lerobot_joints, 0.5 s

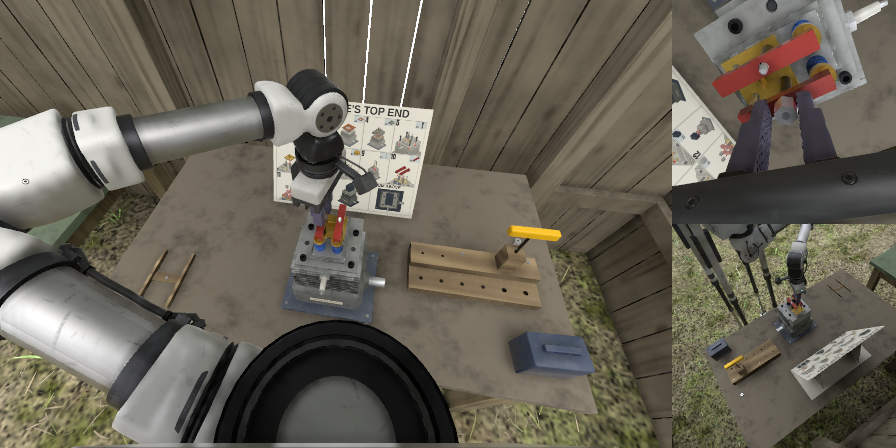R joints -74 108 81 132 71 84 -126, 582 26 262, 0 0 -100, -92 39 0, 22. Torso joints 664. Base. Head 0 54. Camera 243 0 696, 59 0 -81, 0 -100 0
{"j1.pos": -73.7, "j2.pos": 108.5, "j3.pos": 81.5, "j4.pos": 132.5, "j5.pos": 70.8, "j6.pos": 83.6, "j7.pos": -125.9, "grip.pos": 20, "t1.pos": 663.9, "forward.pos": 0.0, "left.pos": 0.0, "turn_left.pos": 0.0, "pan.pos": 0.0, "tilt.pos": 54.1}

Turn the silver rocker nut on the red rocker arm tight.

{"j1.pos": -73.9, "j2.pos": 109.9, "j3.pos": 82.2, "j4.pos": 132.4, "j5.pos": 70.1, "j6.pos": 82.5, "j7.pos": -134.0, "grip.pos": 0, "t1.pos": 663.9, "forward.pos": 0.0, "left.pos": -0.2, "turn_left.pos": 0.0, "pan.pos": 0.0, "tilt.pos": 54.1}
